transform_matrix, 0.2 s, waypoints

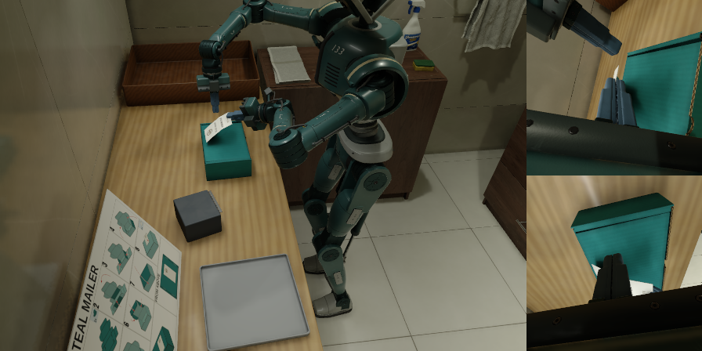R 495 -94 152, -2 21 -98, -100 -7 0, 0. L 444 -27 160, 79 -50 -36, -43 -3 -90, 0. Base. Camera 505 1235 986, -10 -75 -66, -99 13 1
right matrix: 0.071 -0.997 -0.016 0.495 -0.974 -0.073 0.214 -0.094 -0.214 0.001 -0.977 0.152; gripper: 0.000
left matrix: -0.438 -0.432 0.788 0.444 -0.867 -0.030 -0.498 -0.027 0.238 -0.901 -0.362 0.160; gripper: 0.000
base: 0.000 0.000 0.000

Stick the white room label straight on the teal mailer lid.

right matrix: 0.069 -0.998 -0.016 0.498 -0.974 -0.070 0.214 -0.084 -0.215 0.001 -0.977 0.150; gripper: 0.005
left matrix: -0.434 -0.433 0.790 0.434 -0.868 -0.034 -0.496 -0.031 0.242 -0.901 -0.361 0.142; gripper: 0.002
